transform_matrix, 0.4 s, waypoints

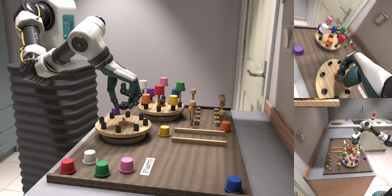R 558 -421 103, 0 0 -100, 77 64 0, 21, tips 15 29 124, 24 65 125, 6 65 125, -10 42 56, -22 41 51. Base. Camera 931 -1172 350, -35 90 -26, 93 37 0
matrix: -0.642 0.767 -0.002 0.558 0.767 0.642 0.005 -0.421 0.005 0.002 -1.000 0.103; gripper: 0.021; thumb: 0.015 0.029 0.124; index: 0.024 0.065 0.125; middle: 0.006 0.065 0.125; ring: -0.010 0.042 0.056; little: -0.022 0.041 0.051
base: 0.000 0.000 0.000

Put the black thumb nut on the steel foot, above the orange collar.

matrix: -0.642 0.767 0.002 0.565 0.767 0.642 -0.001 -0.434 -0.002 0.001 -1.000 0.093; gripper: 0.006; thumb: 0.017 0.040 0.121; index: 0.023 0.059 0.124; middle: 0.006 0.061 0.123; ring: -0.011 0.042 0.056; little: -0.021 0.041 0.052
